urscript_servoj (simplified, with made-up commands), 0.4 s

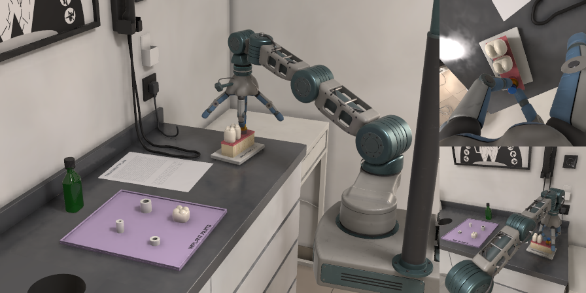R joints 94 -67 60 22 1 98 50, 515 -405 106, 0 0 -100, 20 -98 0, 12, tips 0 -15 156, 123 0 139, 0 17 156, -123 0 138. Torso joints 585. Camera -52 1443 837, 30 -87 -39, -95 -33 -1
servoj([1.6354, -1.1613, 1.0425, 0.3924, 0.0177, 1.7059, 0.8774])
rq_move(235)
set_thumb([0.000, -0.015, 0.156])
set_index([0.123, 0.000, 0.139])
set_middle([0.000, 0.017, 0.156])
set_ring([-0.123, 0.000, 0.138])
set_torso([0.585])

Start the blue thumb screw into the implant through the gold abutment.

servoj([1.6328, -1.1564, 1.0233, 0.4430, 0.0298, 1.6727, 1.8090])
rq_move(255)
set_thumb([0.000, -0.009, 0.154])
set_middle([0.000, 0.007, 0.152])
set_torso([0.588])
